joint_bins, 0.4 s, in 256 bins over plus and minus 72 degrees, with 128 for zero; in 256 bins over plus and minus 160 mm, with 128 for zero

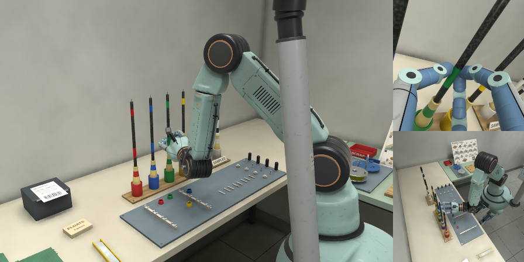R joints -18 32 131 -140 87 -97, 532 21 171, 93 -37 0, -37 -93 0, 5, tips 0 -16 147, 6 5 145, -6 5 146. Torso joints 161. Base. Camera -342 762 603, 67 -67 -33, -71 -71 1

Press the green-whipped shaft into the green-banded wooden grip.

128 129 128 128 128 128 0 128 119 132 137 134 134 119 134 134 128 128 128 128
